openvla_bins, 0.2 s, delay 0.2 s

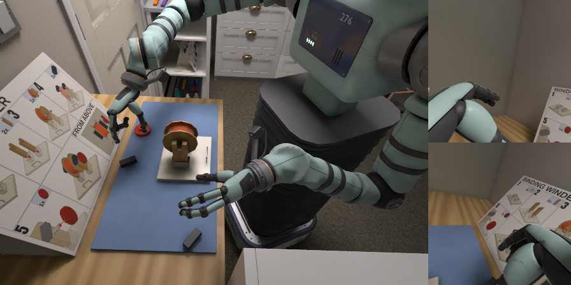R -211 -22 574, 16 89 42, -76 38 -53, 40, tips 12 3 104, 12 75 105, 5 36 62. L -39 91 425, -95 15 28, 21 -36 91, 81, tips 13 10 103, 18 -89 104, 3 -89 105. Base. Camera 548, 4 -66 -75

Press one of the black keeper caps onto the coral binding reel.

121 142 142 120 143 125 127 128 128 128 128 128 128 128 128 128 128 128 128 128 128 128 255 128 128 128 128 128 128 128 128 128 128 128 128
